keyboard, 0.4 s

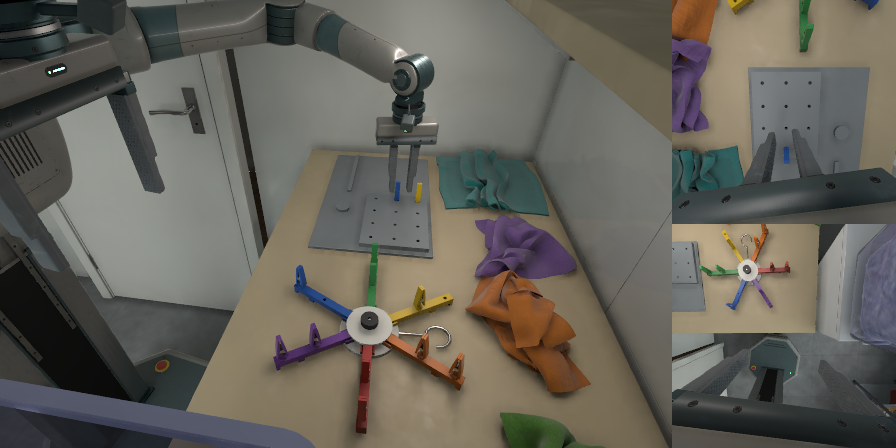R -252 234 323, 0 100 0, -32 0 -95, 128. L 143 489 768, -1 100 0, -100 -1 2, 30. Base. Camera 592, -2 62 79, 100 3 0

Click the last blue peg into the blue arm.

L> d1 f9 w32 e4
